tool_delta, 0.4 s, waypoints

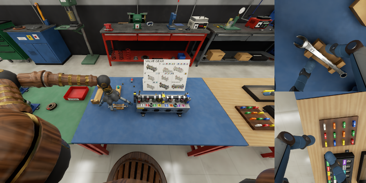R 863 439 241, 0 100 0, 79 0 61, 39, tips 0 -29 179, 145 0 158, 0 29 178, -140 0 163. L -188 669 433, 9 100 1, 1 -1 100, 39, tips 0 29 179, 139 0 164, 0 -30 179, -140 0 163. Base. Head 10 48. Camera 696, 0 75 66, 100 0 0

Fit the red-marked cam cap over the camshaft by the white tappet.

R500500500500500500499t500500500i500500500m500500500r494500494 L501500498500500500501t500500500i508500493m500500500r495500495 B500500500
